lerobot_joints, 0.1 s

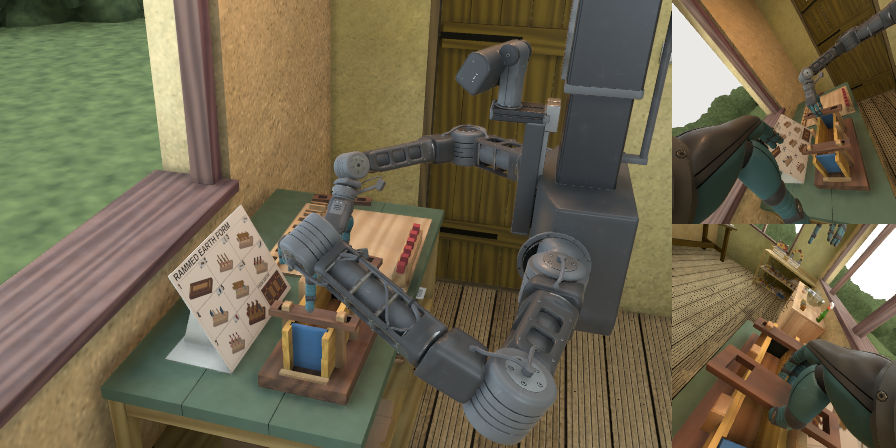R joints 81 50 -84 96 109 -62 -43, 534 -139 225, 0 0 -100, 13 99 0, 38, tips 16 20 124, 24 73 125, 6 73 125, -10 43 55. L joints 95 85 -73 107 128 -68 -37, 470 328 433, 13 -23 -97, -48 84 -26, 96, tips 15 12 123, 21 -106 124, 4 -106 125, -13 -107 122. Torso joints 398. Base. Camera 116 1333 1104, 25 -85 -46, -96 -28 0
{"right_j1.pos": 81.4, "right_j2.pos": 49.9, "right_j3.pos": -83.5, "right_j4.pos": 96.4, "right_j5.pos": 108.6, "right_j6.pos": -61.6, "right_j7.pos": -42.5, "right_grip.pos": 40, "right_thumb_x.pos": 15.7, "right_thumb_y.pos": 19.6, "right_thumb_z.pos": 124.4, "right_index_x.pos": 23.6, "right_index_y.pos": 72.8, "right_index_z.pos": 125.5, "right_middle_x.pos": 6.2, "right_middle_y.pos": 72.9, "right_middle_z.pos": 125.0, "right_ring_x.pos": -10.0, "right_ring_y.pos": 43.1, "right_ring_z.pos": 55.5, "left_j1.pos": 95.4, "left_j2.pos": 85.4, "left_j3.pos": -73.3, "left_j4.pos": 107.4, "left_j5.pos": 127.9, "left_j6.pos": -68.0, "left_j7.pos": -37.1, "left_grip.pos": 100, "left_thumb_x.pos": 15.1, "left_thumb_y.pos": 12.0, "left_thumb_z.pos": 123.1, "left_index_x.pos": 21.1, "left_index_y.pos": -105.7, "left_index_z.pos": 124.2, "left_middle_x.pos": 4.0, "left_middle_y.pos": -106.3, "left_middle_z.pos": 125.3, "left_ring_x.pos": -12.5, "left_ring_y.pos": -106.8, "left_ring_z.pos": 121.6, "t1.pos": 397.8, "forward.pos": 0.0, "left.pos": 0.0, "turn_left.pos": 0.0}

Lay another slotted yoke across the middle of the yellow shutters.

{"right_j1.pos": 81.9, "right_j2.pos": 42.5, "right_j3.pos": -84.3, "right_j4.pos": 92.9, "right_j5.pos": 108.4, "right_j6.pos": -61.5, "right_j7.pos": -43.1, "right_grip.pos": 24, "right_thumb_x.pos": 18.2, "right_thumb_y.pos": 41.6, "right_thumb_z.pos": 119.3, "right_index_x.pos": 22.5, "right_index_y.pos": 61.6, "right_index_z.pos": 123.3, "right_middle_x.pos": 5.6, "right_middle_y.pos": 62.9, "right_middle_z.pos": 122.0, "right_ring_x.pos": -10.0, "right_ring_y.pos": 43.0, "right_ring_z.pos": 55.5, "left_j1.pos": 95.3, "left_j2.pos": 85.4, "left_j3.pos": -73.4, "left_j4.pos": 107.4, "left_j5.pos": 127.9, "left_j6.pos": -67.9, "left_j7.pos": -37.2, "left_grip.pos": 100, "left_thumb_x.pos": 15.1, "left_thumb_y.pos": 12.0, "left_thumb_z.pos": 123.1, "left_index_x.pos": 21.1, "left_index_y.pos": -105.7, "left_index_z.pos": 124.2, "left_middle_x.pos": 4.0, "left_middle_y.pos": -106.3, "left_middle_z.pos": 125.3, "left_ring_x.pos": -12.5, "left_ring_y.pos": -106.8, "left_ring_z.pos": 121.6, "t1.pos": 398.4, "forward.pos": 0.0, "left.pos": 0.0, "turn_left.pos": 0.0}
